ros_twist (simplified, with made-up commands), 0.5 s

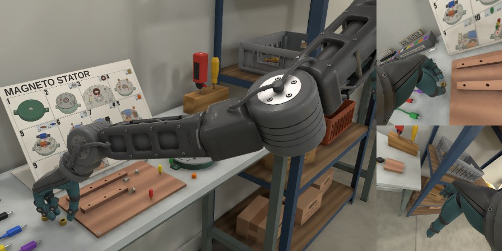R 384 -29 169, 0 0 -100, 100 1 0, 96, tips 15 -12 123, 21 106 124, 4 106 125, -13 107 122. L 190 869 29, 0 0 -100, -50 -87 0, 23, tips 15 -28 124, 24 -66 126, 6 -66 125, -10 -40 66. Base. Camera -501 780 529, 88 -25 -41, -27 -96 1

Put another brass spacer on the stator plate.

right_twist: {linear: {x: 0.000, y: 0.000, z: 0.000}, angular: {x: 0.00, y: 0.00, z: 0.00}}
right_gripper: {position: 0.096}
right_thumb: {thumb_x: 0.000, thumb_y: 0.000, thumb_z: 0.000}
right_index: {index_x: 0.000, index_y: 0.000, index_z: 0.000}
right_middle: {middle_x: 0.000, middle_y: 0.000, middle_z: 0.000}
right_ring: {ring_x: 0.000, ring_y: 0.000, ring_z: 0.000}
left_twist: {linear: {x: 0.001, y: 0.000, z: -0.024}, angular: {x: 0.00, y: 0.00, z: 0.00}}
left_gripper: {position: 0.023}
left_thumb: {thumb_x: 0.000, thumb_y: 0.000, thumb_z: 0.000}
left_index: {index_x: 0.000, index_y: 0.000, index_z: 0.000}
left_middle: {middle_x: 0.000, middle_y: 0.000, middle_z: 0.000}
left_ring: {ring_x: 0.000, ring_y: 0.000, ring_z: 0.000}
cmd_vel: {linear: {x: 0.000, y: 0.000}, angular: {z: 0.000}}
